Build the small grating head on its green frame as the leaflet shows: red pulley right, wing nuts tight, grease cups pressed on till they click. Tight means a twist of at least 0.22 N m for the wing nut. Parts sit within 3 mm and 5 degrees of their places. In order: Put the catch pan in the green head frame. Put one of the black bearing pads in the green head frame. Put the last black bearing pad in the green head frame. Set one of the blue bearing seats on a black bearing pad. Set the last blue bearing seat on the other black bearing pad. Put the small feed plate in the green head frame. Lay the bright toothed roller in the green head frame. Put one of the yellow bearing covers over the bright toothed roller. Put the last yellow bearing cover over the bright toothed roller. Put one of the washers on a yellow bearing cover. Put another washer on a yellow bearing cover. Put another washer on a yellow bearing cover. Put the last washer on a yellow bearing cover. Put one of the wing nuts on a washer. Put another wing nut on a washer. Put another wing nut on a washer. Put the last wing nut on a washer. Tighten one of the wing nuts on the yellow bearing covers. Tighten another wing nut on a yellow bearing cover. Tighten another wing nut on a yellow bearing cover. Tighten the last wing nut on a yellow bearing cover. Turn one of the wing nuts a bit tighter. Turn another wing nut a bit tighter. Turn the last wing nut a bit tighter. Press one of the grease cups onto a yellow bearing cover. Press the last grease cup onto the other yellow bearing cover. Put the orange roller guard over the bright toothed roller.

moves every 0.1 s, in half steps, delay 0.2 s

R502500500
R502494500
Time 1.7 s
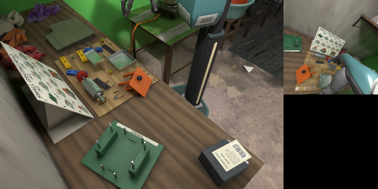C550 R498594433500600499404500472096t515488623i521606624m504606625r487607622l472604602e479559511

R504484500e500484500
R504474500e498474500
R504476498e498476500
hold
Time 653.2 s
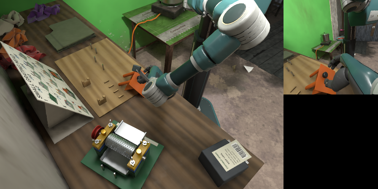C550 R500655406447568550557485581038t515520624i523573625m506574625r490540566l479539559e565569366

R504524514502482504500e514516500
R502508506
hold
hold
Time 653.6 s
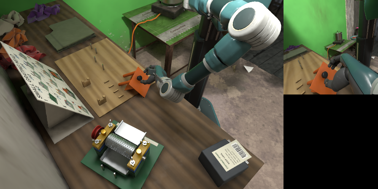C550 R501661410434564538537484591038t515520624i523573625m506574625r490540566l479539559e573572367

R492506508498500500500e478502495
R482516512498500498500
R478520515
R480518515
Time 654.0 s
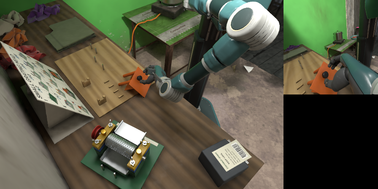C550 R500662411434565538537485591038t515520624i523573625m506574625r490540566l479539559e571571367

R486514510e476510495
R492510508e480506497
Re488502498
hold
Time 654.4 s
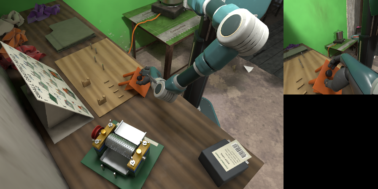C550 R496666413434565538538484591038t515520624i523573625m506574625r490540566l479539559e566575365

hold
hold
Rt500505500i500496500m500495500
hold
hold
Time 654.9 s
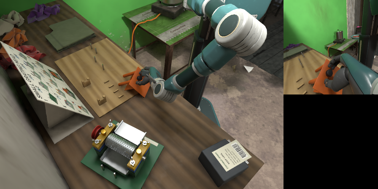C550 R495667413434565538537485591038t515520624i523573625m506574625r490540566l479539559e564575365

Rt500504500i500496500m500495500
Rt500503500i500496500
Rt500503500m500495500
Rt500503500i500496500m500495500
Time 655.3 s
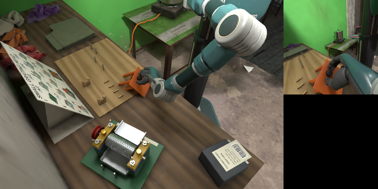C550 R495667413434565538537485591028t515525624i523569625m506568625r490540566l479539559e564575365

Rt500504500i500496500m500495500
Rt500499500i500496500m500495500
Ri500496500m500499500
Rt500505499i500499500m500498499
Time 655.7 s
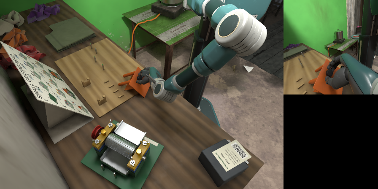C550 R495667413434565538537485591020t515528624i524564625m506562625r490540566l479539559e564575365

R500500502t502517496i499496498m500494497r500500498l500500498
Rt502524492i498491496m499490495r500500497l501500497
Rt502518495i499492497m499492496
Ri499491497m499491496r500500497l501501497
Rt502517495i499490497r500500497
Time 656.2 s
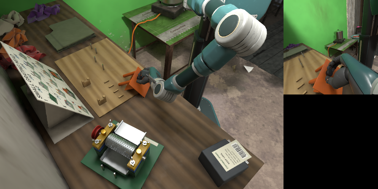C550 R495667413434565538537485591017t515530624i523562625m506561625r490540564l479539558e564575365

Rt502518494l500500498
Rt502519494r500500497l500500498
Ri498490497m500491497l500500498
R496490504496502494500t502520494r500501497l500501498
R486476510490502482500t502520493i498489496m500491496l500501498
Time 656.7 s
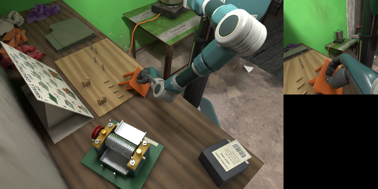C550 R495667413434565538537485591016t515530624i524562625m505560624r490540560l479539554e564575365

R478468517483500474500t502522492i498488496m500490495r500501498
R478464519483500472500t502524492i498487496m500489495r500501498l500501499
R478466517483500472500t502524491l500501499
R476468517483500472500r499501499
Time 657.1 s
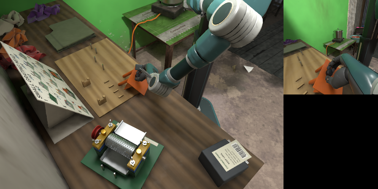C550 R493663415442575533536487592015t515531624i524562625m505559625r490541557l478541552e557565366

R474470519483500472500r499502499
R473474521483500472500
R471476521483500472500
R471478521483500472500
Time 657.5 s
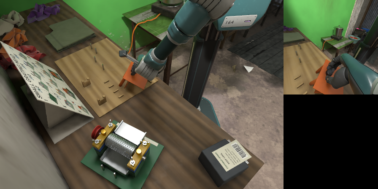C550 R488657418460589523534491594015t515531624i524562625m505560625r490542556l478542551e541548374

R471480521483500472500
R469482521483500472500
R467484523483500472500
R467488523483500472500
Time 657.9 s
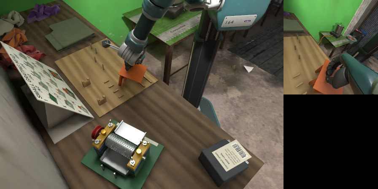C550 R481654422480597511532496595015t515531624i524562625m505560625r490543556l478542551e523536387

R476480519487498480500
R490462510e489476542
R500440496500494498500e521464527
R504422484500488500500
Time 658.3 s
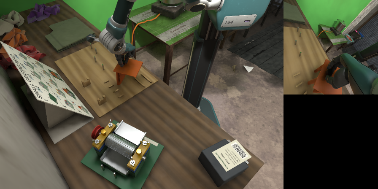C550 R475651426499600500531501595015t515531624i524562625m505560625r490543556l478542551e509531402

R501418466500480500500
R499426444500476500500t502523492i497486495
R496442426500472498500
R496456414500470498500
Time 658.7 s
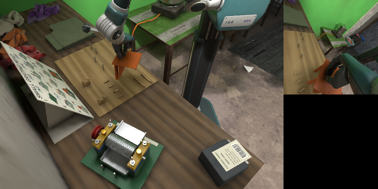C550 R475636422500600499523501597015t515531624i524562626m505560625r490543556l478542551e518521407

R496466410500470498500
R496470408500468500500e533514461
R498474406498466500500e539520453
R500478404498464498500e529522459
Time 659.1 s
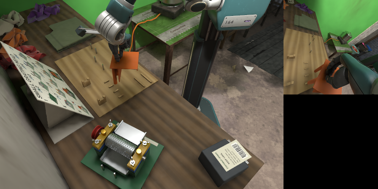C550 R474626404501600500502500600015t515531624i524562625m505559625r490543556l478542551e526519405

R498480406498464498500e527526457
R496482408500464498500e523528459
R498484406500464500500e509526468
R498486404500464500500
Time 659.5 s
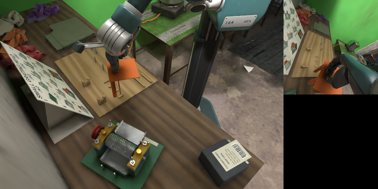C550 R473622383502600500476501597015t515531624i524562625m505559625r490543556l478542551e535523395

R498486404500464498500
R498486404498464498500e509536462
R498488404498464500500e509540462
R498490404500466500500e499544464
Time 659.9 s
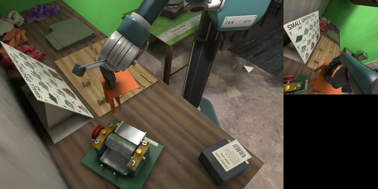C550 R472619361503600502451500587015t515531624i524562625m505559625r490543556l478542551e537529389

R496492406500468500500e501554458
R496494406500468498500e511566452
R498496404498470500500t501523491i498486494e511578450
R500500404498472500500e499588452
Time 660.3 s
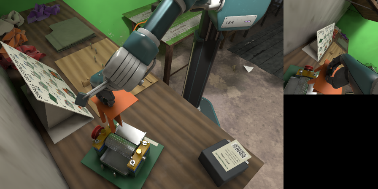C550 R471617340503600503430500572015t515531624i524562625m505559625r490543556l478542551e539538380

R500512414500476500500e487594458
R498532432500480500500e477588469
R499546458498486500500e481572478
R500550486e490554484
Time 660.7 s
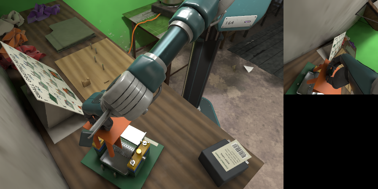C550 R470619319503600504417500556015t514531624i524561625m505559625r490543556l478542551e540555371

R502548502
R502548506
R502536504
R500518504
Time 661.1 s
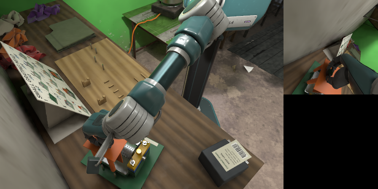C550 R470630313503600504414500550015t514531624i524561625m505559625r490543556l478542551e539566367

R502500504
hold
hold
hold
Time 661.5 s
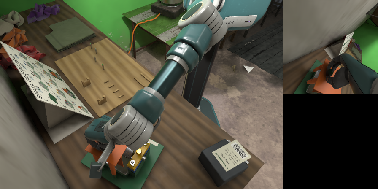C550 R470636313503600504414500550015t514531624i524561625m505559625r490543556l478542551e539569367

hold
hold
R504494506
hold
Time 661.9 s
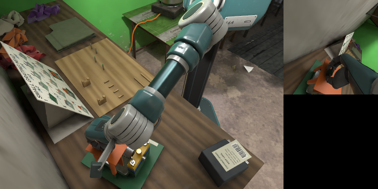C550 R470635313503600504414500550015t514531624i524561625m505559625r490543556l478542551e539569367

hold
hold
R502496504t503523491
R502500504502504500500
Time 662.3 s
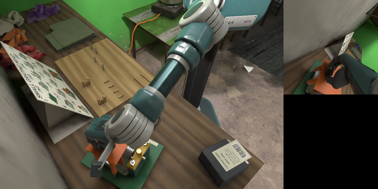C550 R470635313503600504414500550015t514531624i524561625m505559625r490543556l478542551e539568367

R500506502504506500500
R500508502504508502500
R502508504502508502500
R504506506502504500500
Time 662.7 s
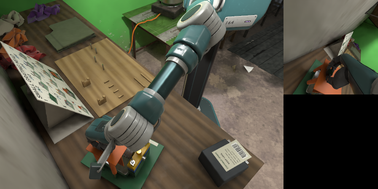C550 R470636313503600505415499552015t514531624i524561625m505559625r490543556l478542551e538571366

R502506506
R502506504e492528498
R502506504
R504504504
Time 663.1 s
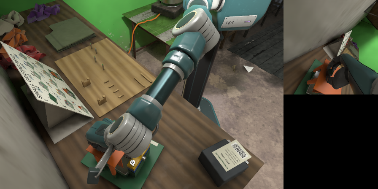C550 R470639313502600507417498555015t514531624i524561625m505559625r490543556l478542551e535575366

R504502506
R504502506
R504502506
R502502504
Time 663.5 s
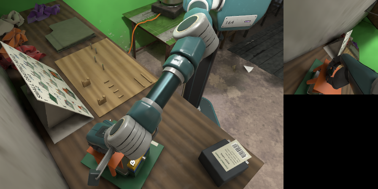C550 R470641313503600507417498555015t514531624i524561625m505559625r490543556l478542551e536577366

R502504504t504524492
R502508506
R502496504
hold
